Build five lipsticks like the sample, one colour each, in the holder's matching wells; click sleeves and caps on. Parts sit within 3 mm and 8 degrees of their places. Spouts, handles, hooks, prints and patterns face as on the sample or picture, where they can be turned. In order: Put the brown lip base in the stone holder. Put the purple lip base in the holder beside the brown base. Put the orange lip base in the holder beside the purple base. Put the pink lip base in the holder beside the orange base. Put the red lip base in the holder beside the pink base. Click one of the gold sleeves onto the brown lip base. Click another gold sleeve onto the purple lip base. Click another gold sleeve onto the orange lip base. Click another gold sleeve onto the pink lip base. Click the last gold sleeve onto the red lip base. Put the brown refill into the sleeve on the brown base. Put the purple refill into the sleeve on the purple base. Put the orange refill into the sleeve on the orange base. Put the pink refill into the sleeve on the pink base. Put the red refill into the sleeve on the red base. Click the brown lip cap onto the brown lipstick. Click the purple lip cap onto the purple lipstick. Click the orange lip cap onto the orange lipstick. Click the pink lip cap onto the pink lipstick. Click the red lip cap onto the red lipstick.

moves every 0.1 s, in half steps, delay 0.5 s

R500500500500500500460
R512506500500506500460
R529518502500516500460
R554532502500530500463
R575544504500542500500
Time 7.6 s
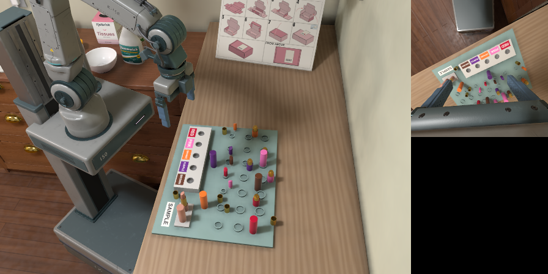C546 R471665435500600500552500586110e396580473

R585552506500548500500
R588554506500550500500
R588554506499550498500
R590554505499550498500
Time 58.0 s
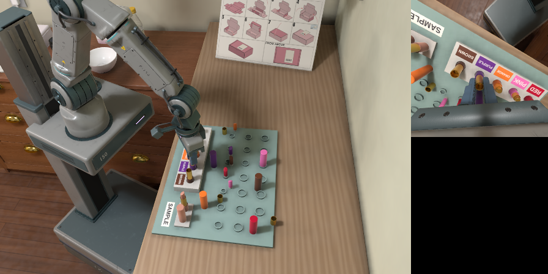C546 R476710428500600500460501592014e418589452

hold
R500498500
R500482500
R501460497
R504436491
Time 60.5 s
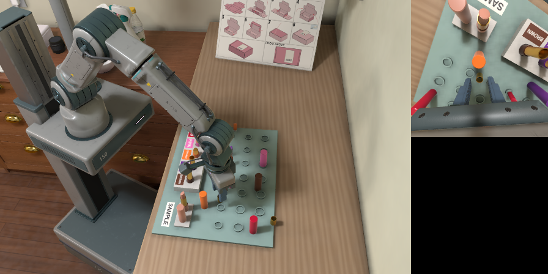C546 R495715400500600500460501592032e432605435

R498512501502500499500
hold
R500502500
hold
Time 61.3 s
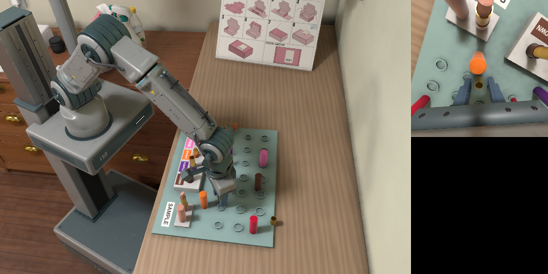C546 R496721401501600500460500592032e435608433

hold
R500496500
R497482504
R493464513
R484452536
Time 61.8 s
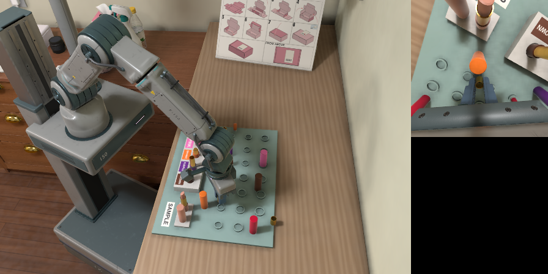C546 R496721401501600500460500592014e435608433

R476448559
R469450572
R466454576
R466458578
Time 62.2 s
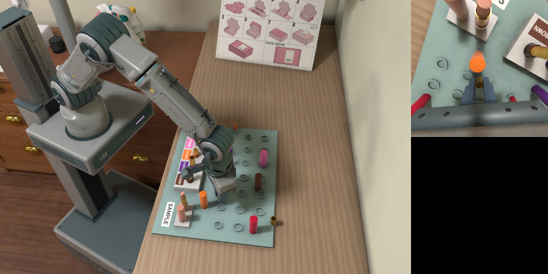C546 R495718402501600500460500592014e433606435

R467460580499500503500
R467466580
R467478580
R470500569
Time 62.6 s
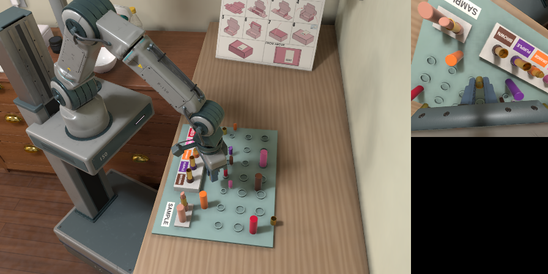C546 R489707416501600500460500592014e425595445

R476520552
R487530530
R495528512
R499516503
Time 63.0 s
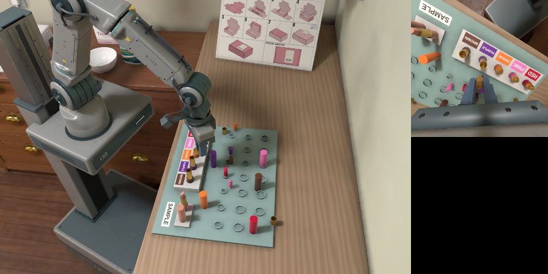C546 R481700433500600499460501592014e416588457

R500504500
hold
hold
R500506500
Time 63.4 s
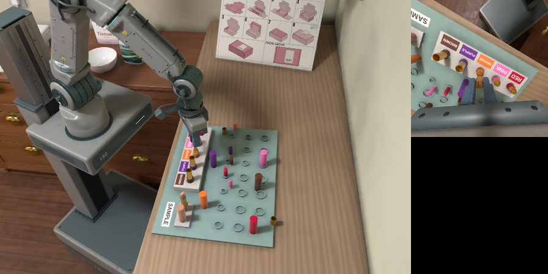C546 R478705441500600500460500592014e416587459

R500514500501500497500
R502520499
R500522500
R500526500
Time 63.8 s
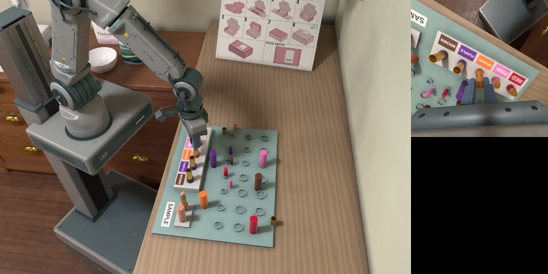C546 R478706441500600500460500592014e416587459

R500526500
R500532500
R500538500
hold
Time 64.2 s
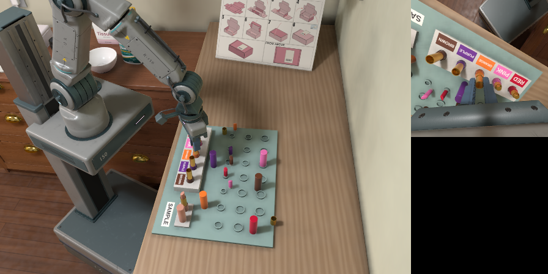C546 R478710441501600500460500592014e418588457

hold
R497520499
R497510499
R497500499
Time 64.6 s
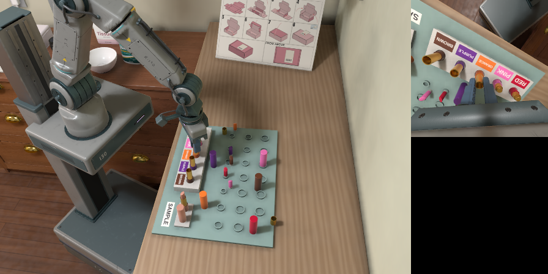C546 R478711441502600500460501592015e419589457

R497494499
R500492500
hold
R500498500
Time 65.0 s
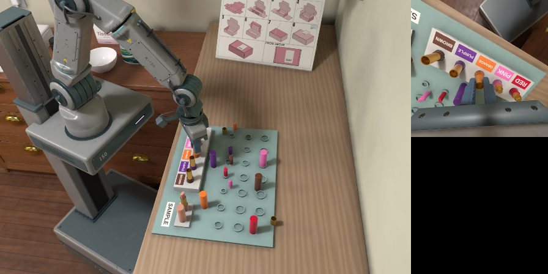C546 R478711441502600500460501592014e419589457

hold
R500500500500500500518
R500500500
hold
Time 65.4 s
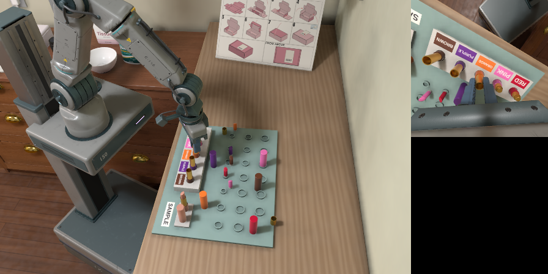C546 R478710441501600500460500592014e418588457

hold
R500496500
R500478500
R501454497
R509428488
